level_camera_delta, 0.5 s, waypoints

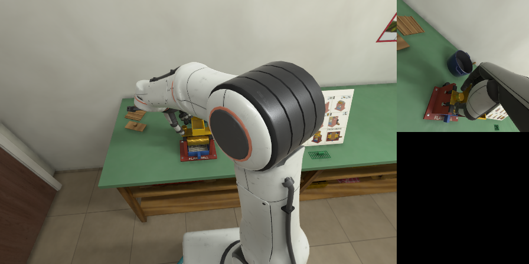R -64 594 568, 27 96 -7, 22 1 97, 23, tips 21 35 176, 22 97 178, 9 62 105, -14 57 94, -30 55 84. Base. Head -5 48. Camera 767, 0 74 67, 100 0 0

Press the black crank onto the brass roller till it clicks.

R492451508500496498502t501499500i500502500m500500500r500500500l500500500
